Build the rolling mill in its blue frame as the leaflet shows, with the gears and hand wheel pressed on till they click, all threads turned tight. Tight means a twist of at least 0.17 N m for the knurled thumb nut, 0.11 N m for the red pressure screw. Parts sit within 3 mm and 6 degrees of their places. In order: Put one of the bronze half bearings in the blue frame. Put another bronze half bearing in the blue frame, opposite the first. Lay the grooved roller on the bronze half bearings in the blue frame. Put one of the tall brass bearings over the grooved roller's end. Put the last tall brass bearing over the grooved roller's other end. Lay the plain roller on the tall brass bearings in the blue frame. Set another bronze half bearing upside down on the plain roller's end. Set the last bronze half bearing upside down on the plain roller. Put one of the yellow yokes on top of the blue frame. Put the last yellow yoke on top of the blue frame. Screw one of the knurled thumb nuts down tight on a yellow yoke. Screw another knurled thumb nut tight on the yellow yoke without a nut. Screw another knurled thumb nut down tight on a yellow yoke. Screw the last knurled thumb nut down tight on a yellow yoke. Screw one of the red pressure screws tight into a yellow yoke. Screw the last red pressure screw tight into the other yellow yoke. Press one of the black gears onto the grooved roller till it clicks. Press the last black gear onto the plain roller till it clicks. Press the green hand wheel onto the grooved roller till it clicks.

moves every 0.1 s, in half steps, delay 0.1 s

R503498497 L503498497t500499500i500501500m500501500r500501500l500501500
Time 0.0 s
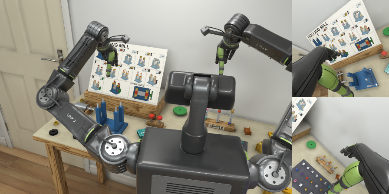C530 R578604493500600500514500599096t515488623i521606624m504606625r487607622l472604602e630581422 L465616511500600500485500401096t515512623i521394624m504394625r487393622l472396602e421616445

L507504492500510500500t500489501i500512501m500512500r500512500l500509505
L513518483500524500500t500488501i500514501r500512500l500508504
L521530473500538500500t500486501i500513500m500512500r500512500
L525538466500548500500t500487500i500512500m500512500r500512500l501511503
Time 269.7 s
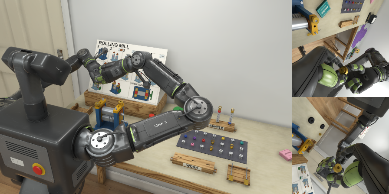C530 R460620504463537585419532451035t515522624i524572625m506572625r490540566l479539560e544615424 L459621508536463414454413519010t515470624i515436625m506455563r490457556l478458551e367648520

hold
hold
Rt500505500i500495500m500495500
Rt500511500i500489500m500489500
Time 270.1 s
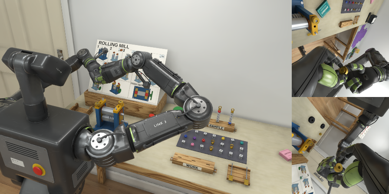C530 R460621505463537585419532451035t515522624i524572625m506572625r490540566l479539560e544614424 L459621508536463414454413519010t515470624i515436625m506455563r490457556l478458551e367648520

Ri500489500
Rt500504499i500499499m500499499
Rt501509498i499498499m500497498r500500497l500500498
Rt501515495i499495498m500494497
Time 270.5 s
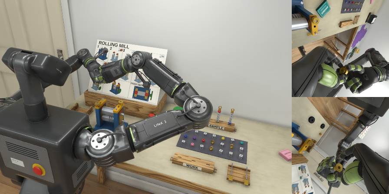C530 R460621505463537585419532451019t515529624i524564625m506564625r490540566l479539560e544614424 L459621508536463414454413519010t515470624i515436625m506455563r490457556l478458551e367648520

Rr500500497l501500497
Rt501514496i499493498m500492498r500500497
Rr500500497l501501497
Rm500492497r500500497
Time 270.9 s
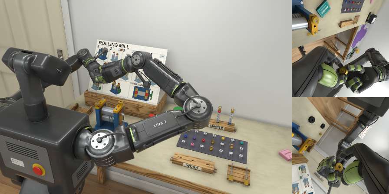C530 R460621505463537585419532451017t515532623i524564625m506564625r490540562l479539557e544614424 L459621508536463414454413519010t515470624i515436625m506455563r490457556l478458551e367648520

Ri499493498r500500497l500500498
Rl500500498 Lt501495499i501505499
Rr500501497l500500498 L496498499t500498500i500502500
Lt500501500i500499500
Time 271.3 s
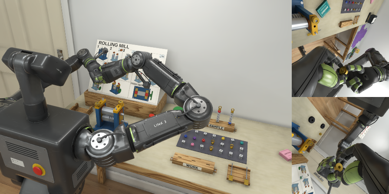C530 R460621505463537585419532451017t515532624i524563625m506563625r490540559l479540553e544614424 L459621508536463414454413519010t515470624i515436625m506455563r490457556l478458551e367648520

Lt500503500i500497500
Rr499501499l500501499 L498500499t500505500i500495500
Lt500508500i500492500m500502503r500501502l501502502e496492501
Li500494500m500500506r500502506l501503503
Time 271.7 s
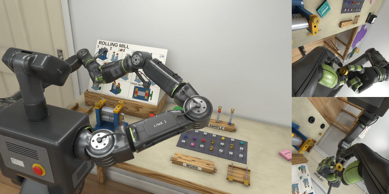C530 R460621505463537585419532451017t515532624i524563625m506563625r490541557l479540552e544614424 L459622508536463414454413519016t515474624i515431626m506455563r490457556l478458551e367648520

Rr500502499l500501499 Li500497500m500500506r500501504l500502505
L496498499m500500506
L493502508m500501505r500500502l500500502
L487508521m500501504l501500502
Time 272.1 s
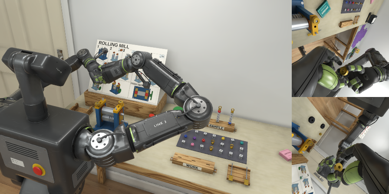C530 R460621505463537585419532451017t515532624i524563625m506563625r490543556l478542551e544614424 L458622508536463414454413519023t515479624i515427626m506456571r490459561l478461556e366647520

L484512531m500500502r500500502
L481514536m500500501r500500502l501500502
L480516538r500500502
L483514535r500500502l500500502
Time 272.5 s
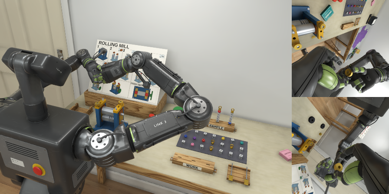C530 R460621505463537585419532451017t515532624i524563625m506563625r490543556l478542551e544614424 L455625515536463414454413519023t515480624i515427626m506456574r490459564l479461558e366647520

L490508520
Lr500501501
Lr500501501
L499498498
R499498498500502500500 L496498499502500501500
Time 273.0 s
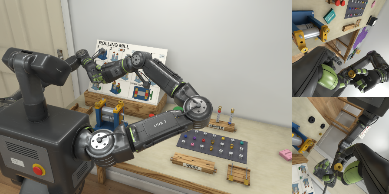C530 R460621505463537585419532451017t515532624i524563625m506563625r490543556l478542551e544614424 L454627519536463414454413519023t515480624i515427626m506457574r490460566l479461560e367647520

R498506499491510503500 L489502503515502500500
R500514500479520506500 L479506508529506502500
R499520502470530510500 L471508512541510504500
R501524502463536512500e492474500 L467510513551512503500
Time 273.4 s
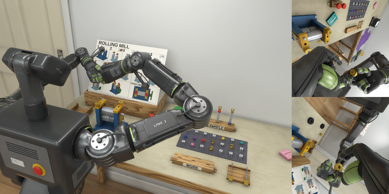C530 R461623505469543585415527455017t515532624i524563625m506563625r490543556l478542551e544613424 L452628520534472410455411511023t515480624i515427626m506457574r490460566l479461560e366645520

R501528502459540513500e487466500 L462514514560512503500
R501530504456544514500e486466504 L461514513561512504500
R503532505456544514500e484468510 L459514513561514504500
R504532507456544514500e484470512 L459514511561514504500
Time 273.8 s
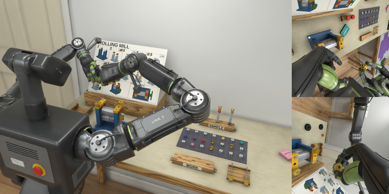C530 R462630506488565575403508477017t515532624i524563625m506563625r490543556l478542551e541607424 L444633523526512404457412478023t515480624i515427626m506457574r490460566l479461560e364636521

R504532507456544516500e483472516 L462516509561514506500
R504532507454544515500e482474518 L462516509563514504500
R507532506454544513500e480474519 L462514509563514504500
R508536507454544513500e479478521 L460518507563514504500
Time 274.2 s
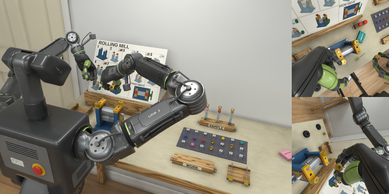C530 R464638507500586551400495509017t515532624i524563625m506563625r490543556l478542551e538601427 L436638526516554417456429445023t515480624i515427626m506457574r490460566l479461560e356629520

R506534508456544514500 L461516505561514504500
R508534509458544515500 L461518505561514504500
R508532509463538512500 L463518506560514503500
R507532506468532509500 L463518504557514505500
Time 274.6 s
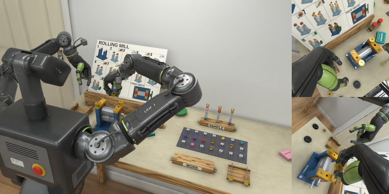C530 R466646508503598519410495542017t515532624i524563625m506563625r490543556l478542551e534597431 L427644530507586450451459423023t515480624i515427626m506457574r490460566l479461560e345628517

R503536503479520506500 L468518501551512505500
R502540501489510503500e498506512 L473516500543510502500
R501536498496504501500e500504508 L477512499537508503500
R499528496 L480510498530508503500
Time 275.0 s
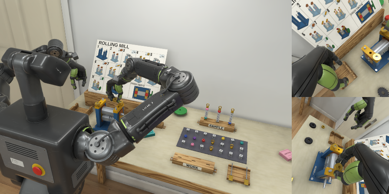C530 R467655508500600501418499557017t515532624i524563625m506563625r490543556l478542551e532597435 L420648532501599485445488417023t515480624i515427626m506457574r490460566l479461560e335629514

R499514498 L488506498518504501500
R501504498
hold
hold
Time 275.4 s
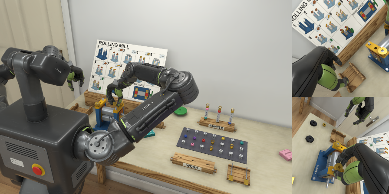C530 R467659508500600501418499558017t515532624i524563625m506563625r490543556l478542551e532598436 L417650533500600500443500418023t515480624i515427626m506457574r490460566l479461560e331630512

hold
hold
R501496496 L501498496
hold
Rt501515495i499495498
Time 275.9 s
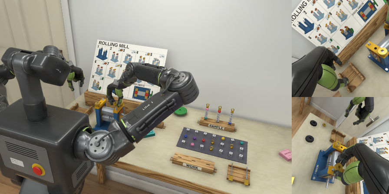C530 R467659508500600501418499558017t515532624i524563625m506563625r490543556l478542551e532598436 L417650533500600500443500418023t515480624i515427626m506457574r490460566l479461560e331630512

hold
hold
R499500498
R499504498502500499500
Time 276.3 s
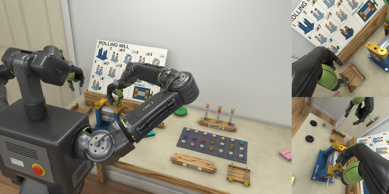C530 R467659508500600501418499558017t515532624i524564624m506563625r490543556l478542551e532598436 L417650533500600500443500418023t515480624i515427626m506457574r490460566l479461560e331630512

R501508496
R501506496
R501506498
R501504498
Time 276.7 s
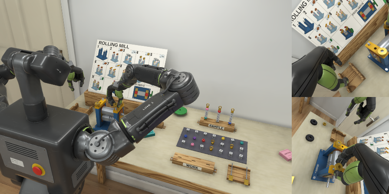C530 R467660508500600502418499558017t515532624i524564624m506563625r490543556l478542551e533599436 L417650533500600500443500418023t515480624i515427626m506457574r490460566l479461560e331630512

R499504498
R499504498
R499504498
R501504498
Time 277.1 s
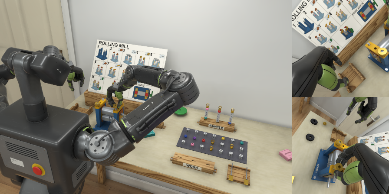C530 R467662508500600502418499558017t515532624i524564624m506563625r490543556l478542551e533599436 L417650533500600500443500418023t515480624i515427626m506457574r490460566l479461560e331630512

R501504498
R501506498
R499504498
R499504498
